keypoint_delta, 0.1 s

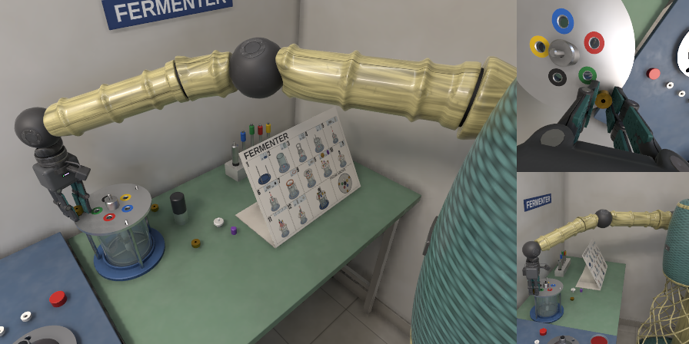R -473 580 645, 0 100 0, -55 0 -83, 24. Base. Camera 784, -1 59 80, 100 2 0

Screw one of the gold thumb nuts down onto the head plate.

R499499500509501482492501516 B500500500
